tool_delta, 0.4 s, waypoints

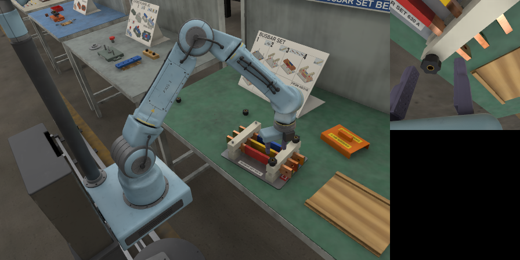R 219 686 703, 0 100 -1, 98 0 22, 48. Camera 824, -8 63 77, 99 12 0

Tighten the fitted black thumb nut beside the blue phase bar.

R516519500500501419500
